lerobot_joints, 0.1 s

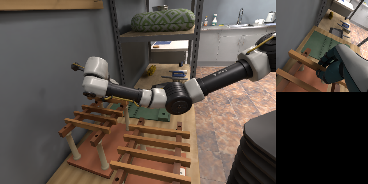R joints 57 21 57 -30 -111 103, 534 -537 237, 20 -16 -97, -61 -80 1, 8, tips 15 33 124, 21 57 126, 4 56 125, -12 55 122, -27 55 109. Torso joints 353. Base. Camera 559 104 583, -25 -84 -47, -94 33 -9
{"j1.pos": 56.9, "j2.pos": 21.1, "j3.pos": 57.0, "j4.pos": -30.3, "j5.pos": -111.3, "j6.pos": 102.9, "grip.pos": 8, "thumb_x.pos": 15.2, "thumb_y.pos": 33.3, "thumb_z.pos": 124.1, "index_x.pos": 20.5, "index_y.pos": 56.7, "index_z.pos": 125.6, "middle_x.pos": 4.2, "middle_y.pos": 56.1, "middle_z.pos": 125.3, "ring_x.pos": -12.0, "ring_y.pos": 54.8, "ring_z.pos": 121.6, "little_x.pos": -27.3, "little_y.pos": 55.4, "little_z.pos": 109.0, "t1.pos": 353.5, "forward.pos": 0.0, "left.pos": 0.0, "turn_left.pos": 0.0}

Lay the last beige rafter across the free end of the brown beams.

{"j1.pos": 56.6, "j2.pos": 21.3, "j3.pos": 57.0, "j4.pos": -30.1, "j5.pos": -111.1, "j6.pos": 103.0, "grip.pos": 0, "thumb_x.pos": 14.4, "thumb_y.pos": 41.3, "thumb_z.pos": 122.0, "index_x.pos": 20.3, "index_y.pos": 52.5, "index_z.pos": 124.3, "middle_x.pos": 4.3, "middle_y.pos": 54.1, "middle_z.pos": 124.4, "ring_x.pos": -12.5, "ring_y.pos": 53.4, "ring_z.pos": 121.1, "little_x.pos": -27.3, "little_y.pos": 55.5, "little_z.pos": 109.0, "t1.pos": 353.5, "forward.pos": 0.0, "left.pos": 0.0, "turn_left.pos": 0.0}
